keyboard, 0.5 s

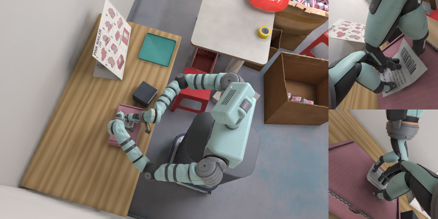R -73 1479 473, -18 98 3, -95 -19 25, 22, tips 12 20 105, 18 54 105, 4 54 105. L -126 1493 485, 1 100 1, 4 1 -100, 36, tips 13 -15 104, 18 -64 106, 4 -63 105. Base. Camera 2380, 8 93 35, 100 -8 0

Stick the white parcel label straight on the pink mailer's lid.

R> d13 s3 i1 j2 x5 thumb 0 3 0 L> z3 thumb -1 0 1 index -1 0 -1 middle -1 -1 0
